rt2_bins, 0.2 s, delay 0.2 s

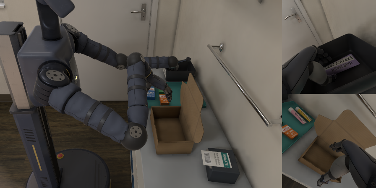R 483 -89 980, 0 0 -100, 100 0 0, 96, tips 15 -12 123, 21 106 124, 4 106 125, -13 107 122, -28 104 102. L 743 411 816, 34 21 -92, -6 -97 -25, 44, tips 15 -17 124, 21 -77 126, 4 -77 125, -13 -77 121, -28 -79 109. Base. Camera 257 -911 1611, 15 79 -59, 99 -14 6

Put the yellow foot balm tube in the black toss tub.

0 128 128 128 128 128 128 0 128 128 128 128 128 128 128 128 128 128 128 128 128 128 128 129 126 158 128 128 125 137 128 128 128 128 128 128 128 128 128 128 128 128 128 128 128 128 128 128
